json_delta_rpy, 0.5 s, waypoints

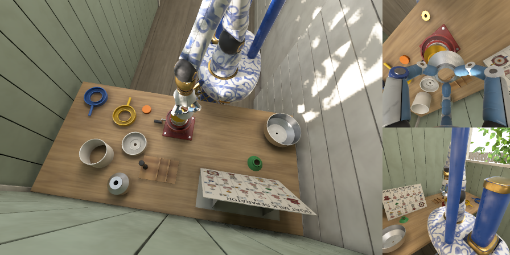R 358 -155 251, 0 1 -100, 92 40 0, 36, tips 0 -27 132, 23 13 132, -22 13 132. Base. Camera 735 -108 942, -39 0 -92, -16 99 6

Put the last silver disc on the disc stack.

{"arm": {"position": {"x": -14.5, "y": -26.8, "z": -0.6}, "rotation": {"roll": -0.3, "pitch": 0.3, "yaw": -0.1}, "grip": 0.15, "thumb": {"thumb_x": 0.0, "thumb_y": 7.0, "thumb_z": -3.8}, "index": {"index_x": -10.1, "index_y": -4.9, "index_z": -5.9}, "middle": {"middle_x": 8.8, "middle_y": -5.2, "middle_z": -5.1}}, "base": {"forward": 0.1, "left": 0.3, "turn_left": 0.0}}
